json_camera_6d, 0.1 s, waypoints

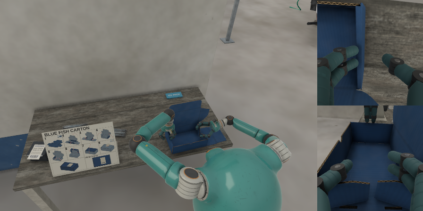R 298 190 1476, -94 35 -2, -29 -73 62, 56, tips 0 -37 146, 12 36 147, -12 36 147. L 60 222 1413, -1 72 70, -96 18 -20, 37, tips 0 28 146, 12 -26 147, -12 -27 147. Base. Camera 1236, 2 -73 -69
{"right": {"position": [0.298, 0.190, 1.476], "rotation": [-0.202, -0.589, -0.783, -0.285, -0.729, 0.622], "gripper": 0.056, "thumb": [0.000, -0.037, 0.146], "index": [0.012, 0.036, 0.147], "middle": [-0.012, 0.036, 0.147]}, "left": {"position": [0.060, 0.222, 1.413], "rotation": [0.271, 0.673, -0.688, -0.963, 0.181, -0.201], "gripper": 0.037, "thumb": [0.000, 0.028, 0.146], "index": [0.012, -0.026, 0.147], "middle": [-0.012, -0.027, 0.147]}, "base": [0.000, 0.000, 0.000]}

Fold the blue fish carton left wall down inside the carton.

{"right": {"position": [0.318, 0.146, 1.469], "rotation": [-0.240, -0.733, -0.636, -0.192, -0.607, 0.771], "gripper": 0.009, "thumb": [0.000, -0.006, 0.137], "index": [0.012, 0.012, 0.141], "middle": [-0.012, 0.011, 0.141]}, "left": {"position": [0.105, 0.204, 1.407], "rotation": [0.270, 0.677, -0.685, -0.963, 0.175, -0.207], "gripper": 0.042, "thumb": [0.000, 0.029, 0.146], "index": [0.012, -0.029, 0.147], "middle": [-0.012, -0.029, 0.147]}, "base": [0.000, 0.000, 0.000]}
